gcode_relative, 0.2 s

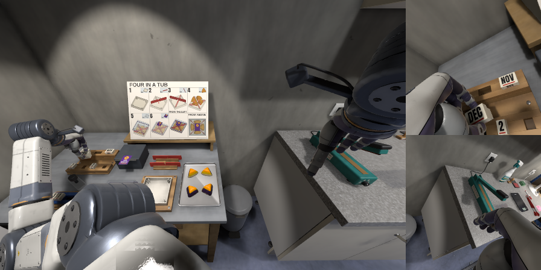R 449 43 331, 0 0 -100, 100 0 0, 96, tips 15 -12 123, 21 106 124, 4 106 125, -13 107 122, -28 104 102. L 14 770 110, 0 0 -100, -43 -91 0, 11, tips 15 -27 124, 16 -63 125, 6 -45 64, -10 -41 57, -22 -42 52. Base. Camera 109 64 550, 55 59 -60, 73 -68 0

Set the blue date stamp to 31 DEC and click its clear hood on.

T2 G91 G1 X-30.3 Y-36.7 Z0.0 A0.2 B0.3 C-6.6 S0.0
T2 M100 (thumb) 0.9 -0.2 0.0
